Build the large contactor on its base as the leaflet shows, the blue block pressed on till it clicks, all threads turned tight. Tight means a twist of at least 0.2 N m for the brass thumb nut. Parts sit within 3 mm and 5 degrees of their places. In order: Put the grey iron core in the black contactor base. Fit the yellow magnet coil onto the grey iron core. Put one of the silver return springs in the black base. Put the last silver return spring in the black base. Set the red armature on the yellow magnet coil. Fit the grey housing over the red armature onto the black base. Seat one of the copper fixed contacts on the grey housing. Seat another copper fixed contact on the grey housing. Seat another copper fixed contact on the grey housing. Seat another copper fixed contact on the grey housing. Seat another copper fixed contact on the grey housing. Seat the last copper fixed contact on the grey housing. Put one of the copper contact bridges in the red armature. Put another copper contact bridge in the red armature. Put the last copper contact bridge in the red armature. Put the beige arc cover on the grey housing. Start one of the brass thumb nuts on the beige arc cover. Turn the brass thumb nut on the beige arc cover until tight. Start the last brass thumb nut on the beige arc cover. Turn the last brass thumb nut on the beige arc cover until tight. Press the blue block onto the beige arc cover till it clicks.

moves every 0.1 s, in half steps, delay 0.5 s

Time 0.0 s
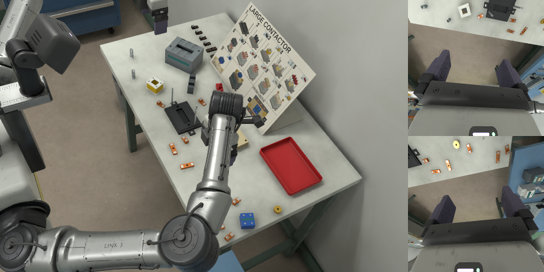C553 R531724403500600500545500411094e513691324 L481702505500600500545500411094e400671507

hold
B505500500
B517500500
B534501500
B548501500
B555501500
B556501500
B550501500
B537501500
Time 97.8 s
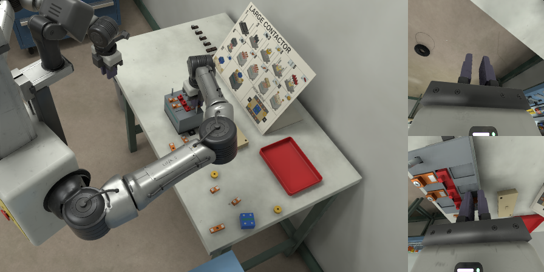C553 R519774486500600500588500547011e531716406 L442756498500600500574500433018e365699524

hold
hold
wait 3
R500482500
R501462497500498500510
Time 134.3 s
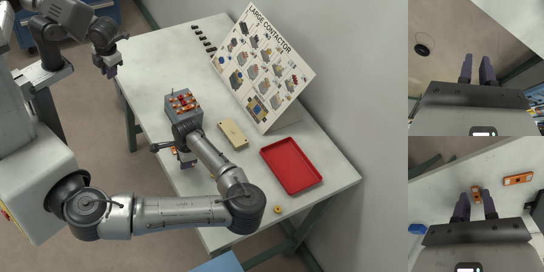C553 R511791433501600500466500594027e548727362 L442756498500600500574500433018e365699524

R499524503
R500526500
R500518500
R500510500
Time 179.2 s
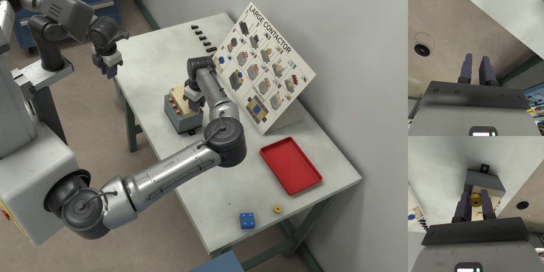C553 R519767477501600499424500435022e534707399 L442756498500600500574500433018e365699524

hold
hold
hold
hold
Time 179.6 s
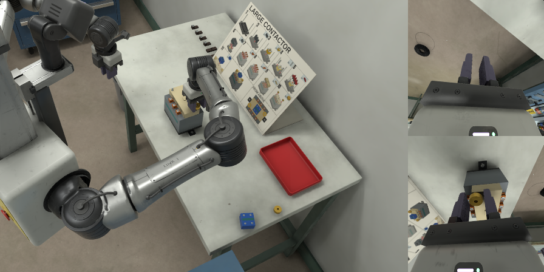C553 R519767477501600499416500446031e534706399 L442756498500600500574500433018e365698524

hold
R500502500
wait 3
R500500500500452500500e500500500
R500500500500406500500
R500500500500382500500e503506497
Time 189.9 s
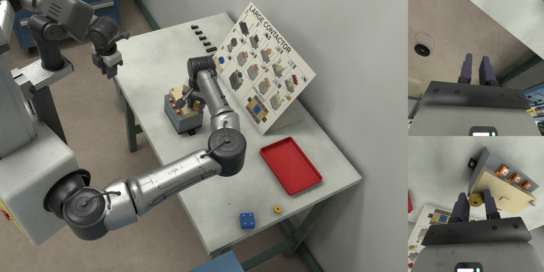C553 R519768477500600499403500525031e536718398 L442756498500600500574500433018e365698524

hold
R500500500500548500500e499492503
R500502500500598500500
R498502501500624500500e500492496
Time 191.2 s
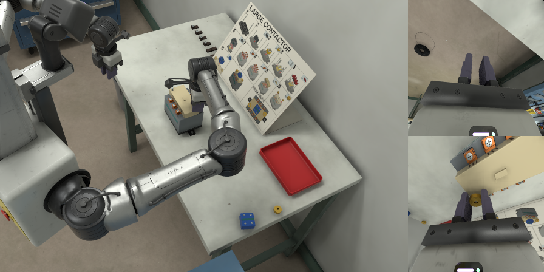C553 R519767477499600500506500600022e537716398 L443755498500600500574500433018e365698524

R499500503500624500500
R499502503500624500500e498488501
R499502503500626500500
R501502502500624500500
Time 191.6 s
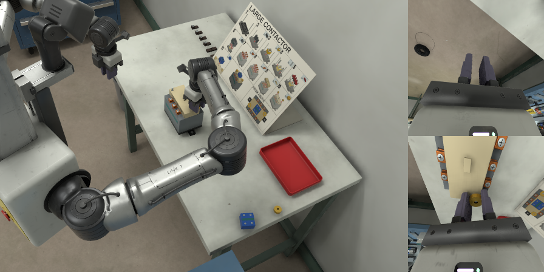C553 R519767477499600501581500559022e537715397 L442756498500600500574500433018e365699524

R501502502500624500500e495486504
R501500502500624500500
R501502502500624500500
R501500502500624500500
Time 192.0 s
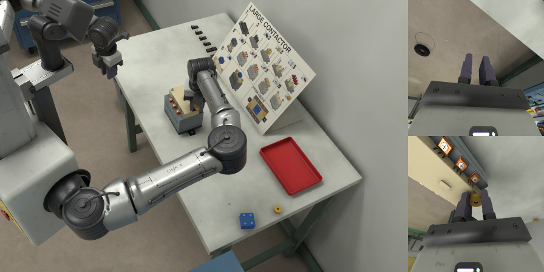C553 R519768477500600501597500475022e536713397 L442756498500600500574500433018e365698524

R501502502500626500500e495486504
R501502502500624500500
R500502500500626500500
R500500500500618500500e496492506
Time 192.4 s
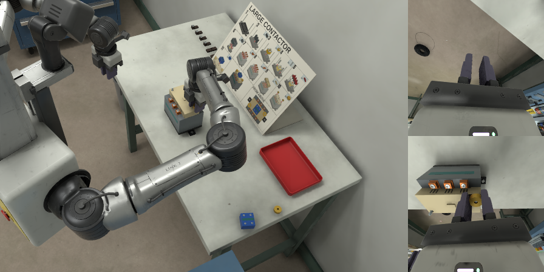C553 R519768477501600501543500410022e536711398 L442756498500600500574500433018e365699524

R500500500500578500500
hold
hold
hold
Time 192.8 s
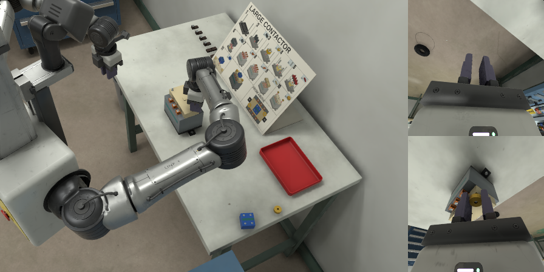C553 R519768477501600500458500409022e535708398 L442756498500600500574500433018e365699524

R500500500500502500510
R500500500500502500507
hold
hold
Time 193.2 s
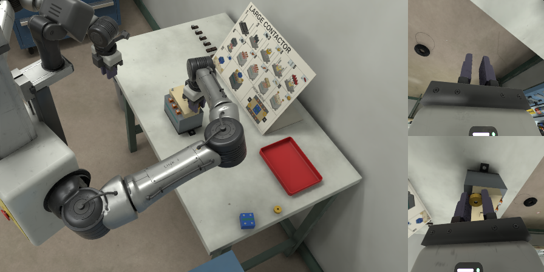C553 R519768477501600499430500428023e535707399 L442756498500600500574500433018e365699524

hold
hold
hold
hold
R502482499500498500500
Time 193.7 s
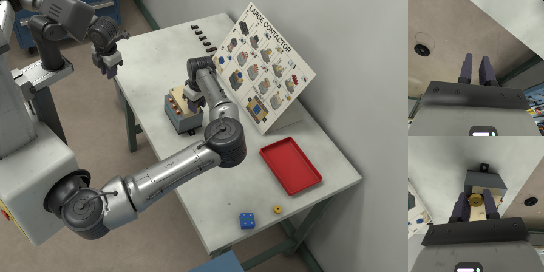C553 R519768477501600499430500429030e535707399 L442756498500600500574500433018e365698524

R506466493500494500505
R524462474500480500500
R542474451500462500500e524486446
R561496431500446500500e534498424
R571516418500434500500e537512416
R576530414498430501500
R576532414500430500500
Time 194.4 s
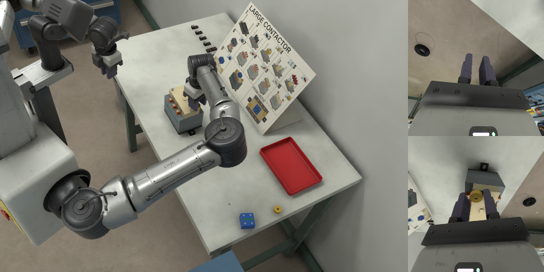C553 R521762475501600499434500425032e536705396 L442756499500600500574500433018e365698524

R576532414500430500500
R575532412500428500500e519520410
R574532415498428501500
R576530414498430501500
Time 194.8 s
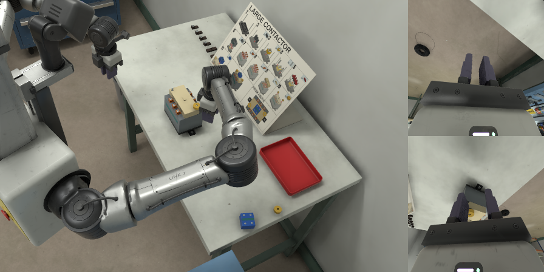C553 R534764460501600500472500404035e543707379 L442756498500600500574500433018e365699524

R576532414498430501500
R576530414499428498500
R574530415499428498500e498516431
R576532414500430500500e496514436
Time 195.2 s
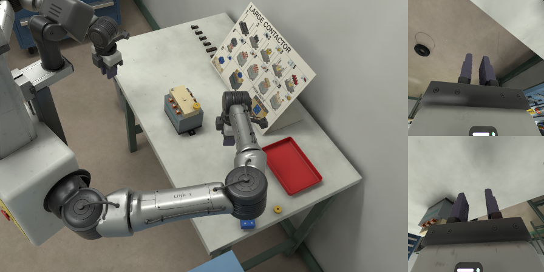C553 R550771442501600501522501402035e547712361 L442756498500600500574500433018e365698524

R574532415500430500500
R574532415500430500500
R572530416499430498500
R568530422499436498500
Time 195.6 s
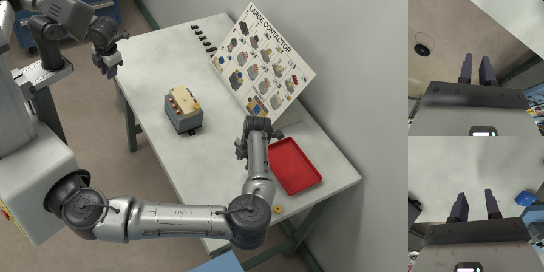C553 R565777424501600500567500425035e547717345 L442756498500600500574500433018e365699524

R554528439500448500500
R538528457498462501500
R521522478499478498500
R509518490499492498500e500498500 Le500500500
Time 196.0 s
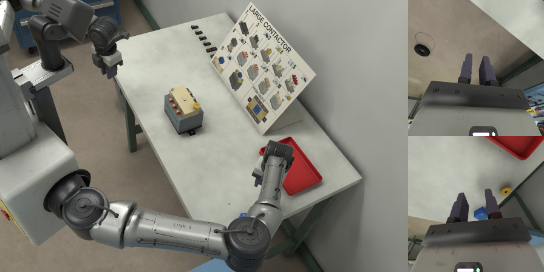C553 R580784406500600501594500466035e546721334 L442756498500600500574500433018e365698524

R503508497500498500500
hold
R501500502
hold
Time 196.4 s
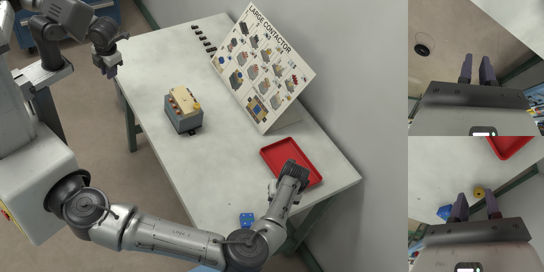C553 R589789397500600500600500494035e545724330 L442756498500600500574500433018e365698524

hold
hold
R499514498
R498528496
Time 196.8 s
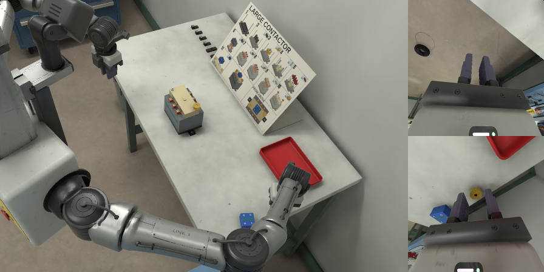C553 R589790396500600500600500495035e545723330 L442756498500600500574500433018e365698524

R499530498
R500520500
R500510500
hold
hold
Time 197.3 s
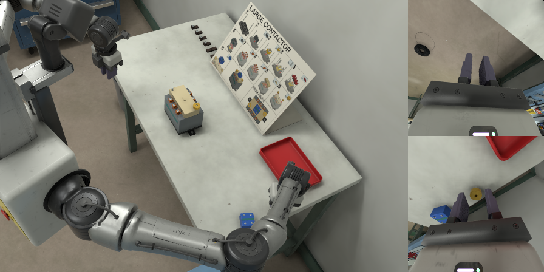C553 R589792396500600500600500495035e545724331 L442756498500600500574500433018e365698524

R500500500500500500484
hold
hold
hold
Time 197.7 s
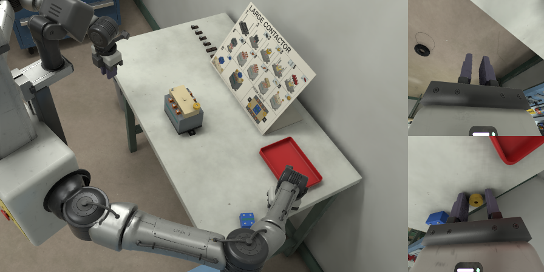C553 R589796396500600500600500495035e545725331 L442756498500600500574500433018e365698524

hold
hold
hold
hold
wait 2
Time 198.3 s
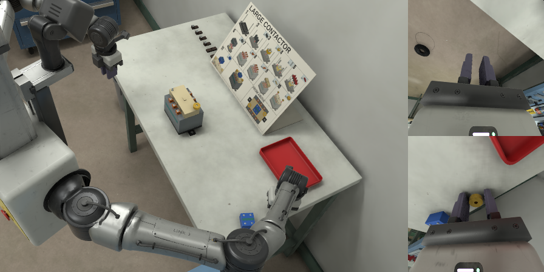C553 R589796396500600500600500495024e545725331 L442756498500600500574500433018e365698524

R495482504500498500500
R489464514500492500500
R468452536500478500500
R445452559500464500500
R426456581500452500500e506478534
R418458591500446500500e509476551
R414458593498444501500e509478560
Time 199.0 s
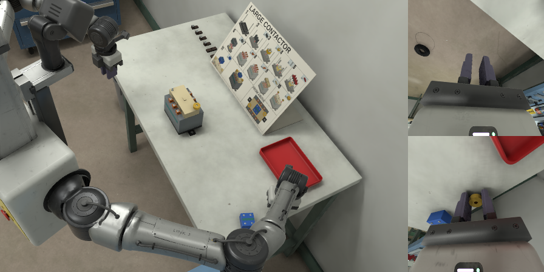C553 R588792397500600500600500497024e545724331 L442756498500600500574500433018e365698524

R414458593500444500500e507480560
R414460593501444502500e505478570
R413460595501444502500
R412460594500444500500
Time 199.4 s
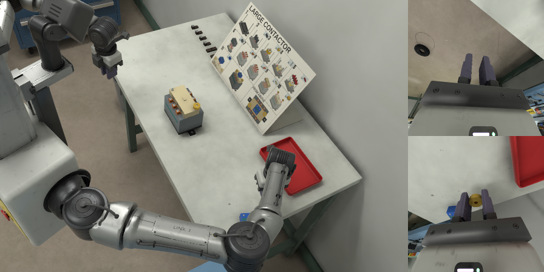C553 R574783412501600500596499528024e547720337 L442756498500600500574500433018e365699524

R412458594500442500500
R414458593500442500500e490478590
R415460595500444500500e484474592
R415460595500444500500e478476597
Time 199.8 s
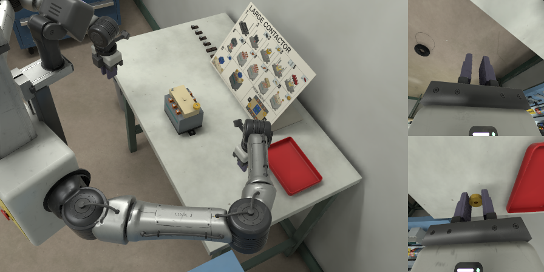C553 R557775431500600500577500563024e548716351 L442756498500600500574500433018e365699524

R412464594501444502500e472482600
R411470594500442500500e465488603
R411480596500442500500e458494604
R411490596500442500500e451502607
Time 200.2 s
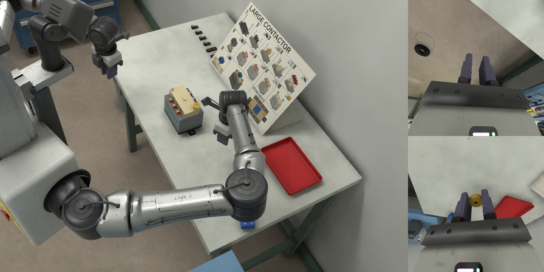C553 R539766450501600500546500589024e546711369 L442756498500600500574500433018e365699524

R410494597501440502500e443500604
R412498594500442500500
R419500588502448499500
R437506570502460499500
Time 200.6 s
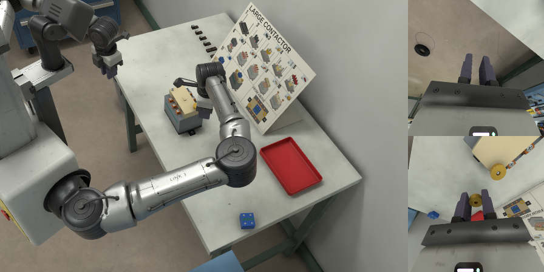C553 R521760470500600500506500600024e539708391 L442756498500600500574500433018e366699524

R456514548503470501500
R478518525500484500500
R491516510500494500500
hold
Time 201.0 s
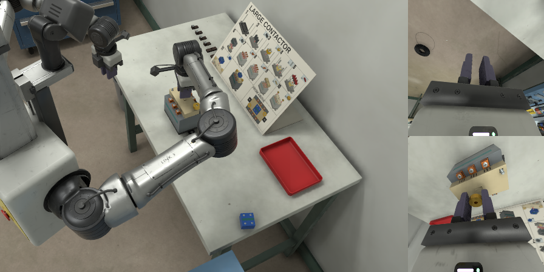C553 R503759489500600499466501594024e526710411 L442756498500600500574500433018e366699524

R500504500
hold
hold
R502506499
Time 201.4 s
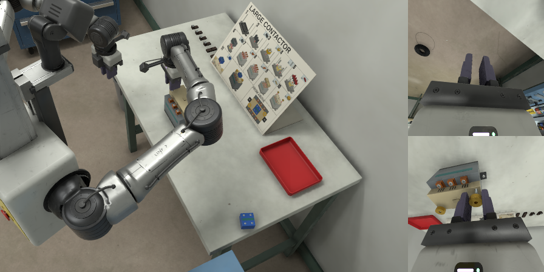C553 R497762496500600500453500588024e521712418 L442756498500600500574500433018e365699524

R502512499
R502516499
R500512500e500500500
hold
hold
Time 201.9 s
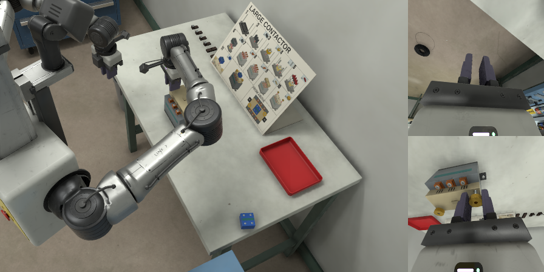C553 R497763496500600500453500588024e521713418 L442756498500600500574500433018e365699524

R500500500
hold
R500500500500500500490
R500504500
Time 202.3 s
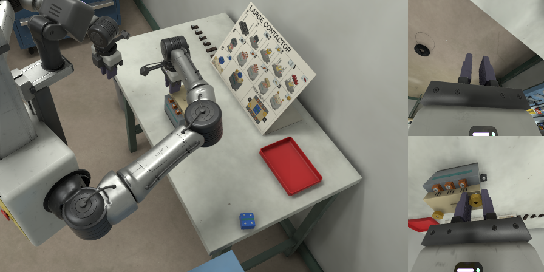C553 R497766496500600500453500588024e521714418 L442756498500600500574500433018e365698524

R500508500
R500508500
R500506500
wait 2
R500504500500546500500
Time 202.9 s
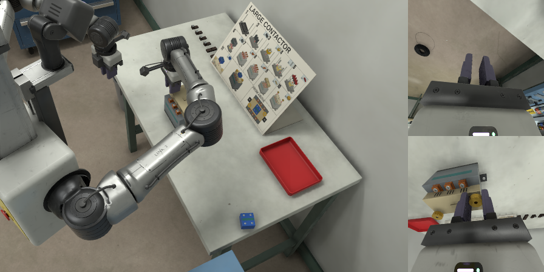C553 R497766496500600500453500588023e521714418 L442756498500600500574500433018e365698524

R500504500500592500500e498494501
R500504500501618502500
R500504500500620500500e499492498
R500502500500620500500
R500504500500620500500e499490498
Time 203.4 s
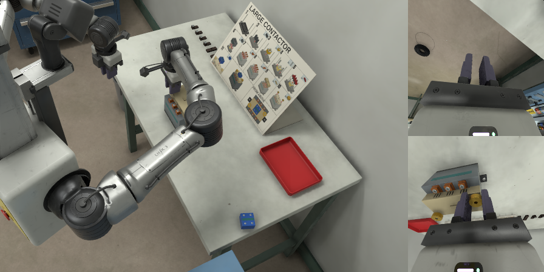C553 R497767496500600500462500593023e521714418 L442756498500600500574500433018e365698524

R498504501500620500500
R498504501500620500500e495484502
R498504501500620500500
R498504501500620500500
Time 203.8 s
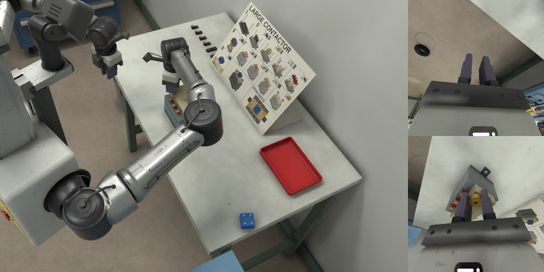C553 R497767496500600500543500590022e521713418 L442756498500600500574500433018e365698524

R500502500500618500500e496488502
R500504500500618500500
R500504500500620500500
R500504500500620500500e495486502
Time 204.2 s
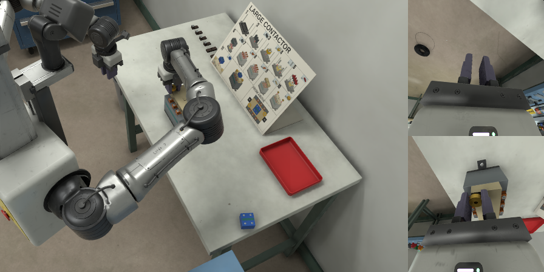C553 R497767496500600500596500528022e520710418 L442756498500600500574500433018e365699524

R500504500500618500500
R500504500500618500500e492480501
R500502500500620500500
R500504500500620500500
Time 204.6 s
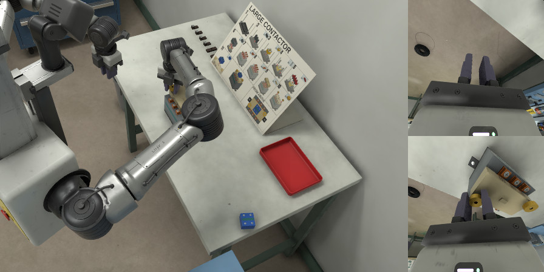C553 R497767496500600500585500447022e520708418 L442756498500600500574500433018e365698524

R500504500500620500500e491484504
R500504500500618500500
R500504500500618500500
R500504500500610500510e490482502
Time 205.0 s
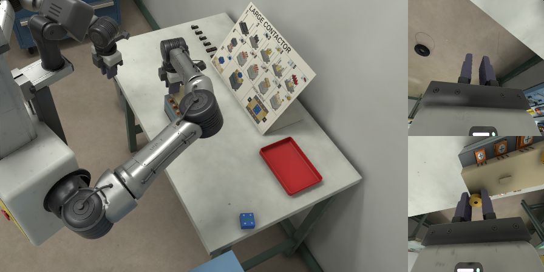C553 R497767496500600500517500401022e518704419 L442756498500600500574500433018e365699524

R500504500500572500509
R500504500500530500500
R500502500
hold
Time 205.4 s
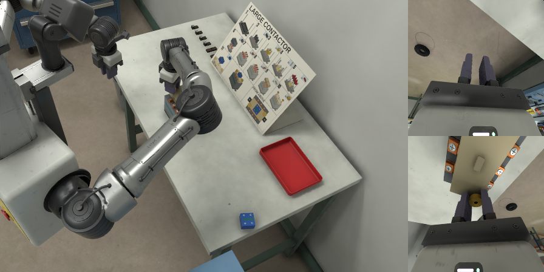C553 R497767496500600500438500422022e517701419 L442756498500600500574500433018e365699524

hold
hold
hold
hold
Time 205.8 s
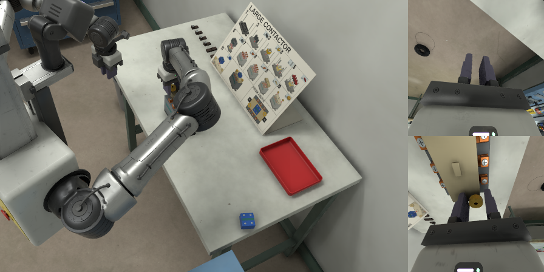C553 R497768496500600500416500446031e515699420 L442756498500600500574500433018e365699524

R500500500500450500500
R500500500500402500500
R500500500500378500500e510520498
R499500498500376500500
R500498500500374500500e507514497
R502500499500374500500
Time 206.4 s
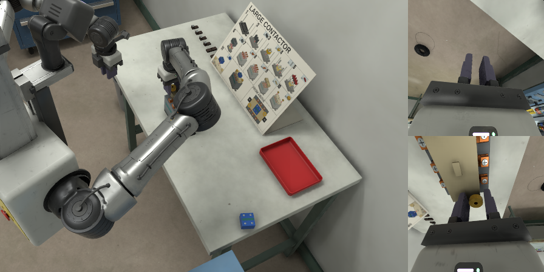C553 R497767496500600500423500436031e516700420 L442756498500600500574500433018e365699524

R500500500500374500500e506516499
R500500500500376500500
R500500500500376500500e505512498
R500502500500376500500
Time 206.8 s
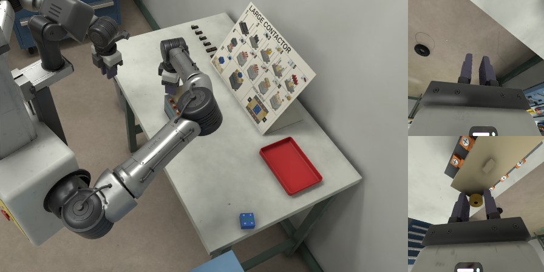C553 R497767496500600500499500400031e518704419 L442756498500600500574500433018e365699524

R500500500502376499500
R500500500500376500500e504512498
R500500500499376498500
R500498500499374498500
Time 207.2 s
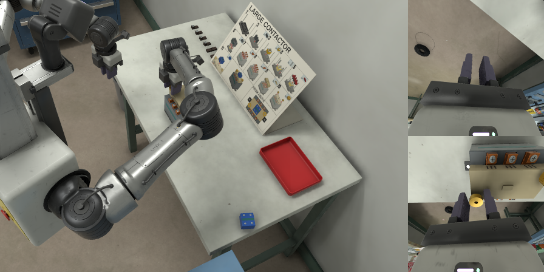C553 R497767496500600500577500436031e519707419 L442756498500600500574500433018e365698524

R500500500500376500500e504512498
R500502500500376500500
R500500500500374500500e502508499
R500500500500374500500
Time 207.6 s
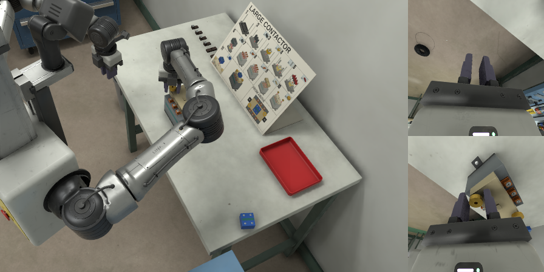C553 R497767496500600500598500519031e520710418 L442756498500600500574500433018e365699524

R500500500500376500500
R500502500500376500500e502510499
R500500500500376500500
R500498500500376500500e500502500
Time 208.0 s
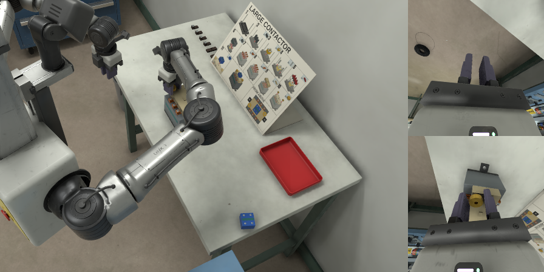C553 R497767496500600500548500588031e521713418 L442756498500600500574500433018e365699524

R500500500500376500500
R500500500500376500500
R500502500500376500500e500504500
R500500500500384500481
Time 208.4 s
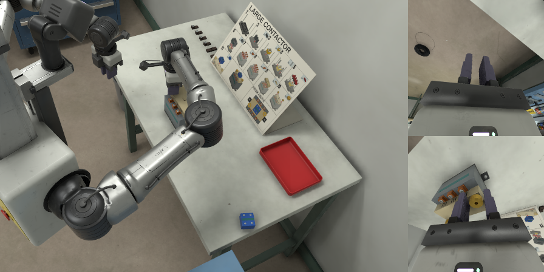C553 R497767496500600500462500592031e521715418 L442756498500600500574500433018e365698524

R500500500502426499500
R500500500500470500500
R500500500500494500500
hold
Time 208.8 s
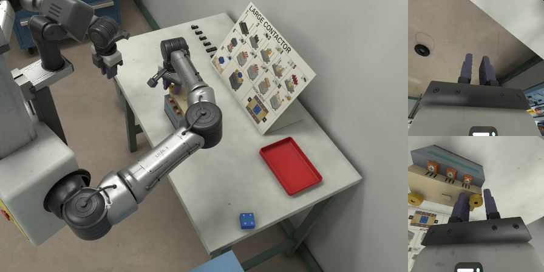C553 R497767496500600500402500519031e521716418 L442756498500600500574500433018e365699524

hold
hold
hold
R500500500500548500500
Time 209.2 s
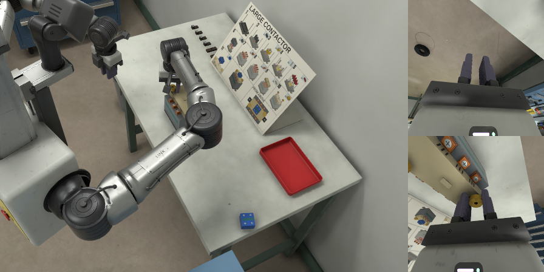C553 R497767496500600500400500496024e521716418 L442756498500600500574500433018e365699524

R500500500500598500500e500496500
R500500500500622500500
R500500500500622500500e498488501
R500500500500624500500
R500500500500624500500
R500500500500622500500e498490501
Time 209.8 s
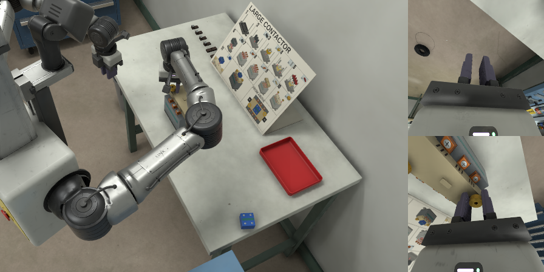C553 R497767496500600500402500517023e521716418 L442756498500600500574500433018e365698524

R500500500500622500500
R500500500500624500500
R500500500500624500500e498490501
R500500500500622500500
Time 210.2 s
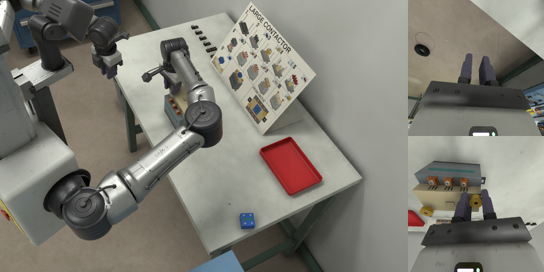C553 R497767496500600500450500587023e521715418 L442756498500600500574500433018e365698524

R500500500500622500500e497484499
R500500500500622500500
R500500500500622500500
R500500500500624500500e497488499
